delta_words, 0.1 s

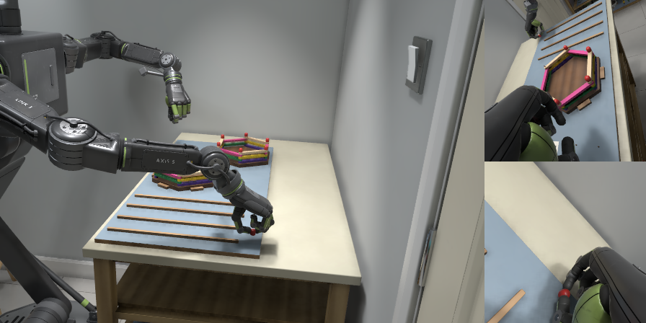R 55 532 965, 1 100 0, 99 -1 16, 1, tips 18 34 106, 19 57 108, 7 43 65, -9 40 58, -21 40 53. L -221 418 1537, -1 100 0, -40 0 92, 8, tips 18 -31 106, 18 -64 108, 6 -43 74, -10 -40 66, -21 -39 59. Base. Camera 557, 2 34 94, 100 -5 0

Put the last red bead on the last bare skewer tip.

R left 11 up 24 away 26 tipaway 0 close 1t500501500i501497499m500501500r499501500l500500500 L right 0 open 1t500500500i500500500m500500500r500500500l500500500 B500500500
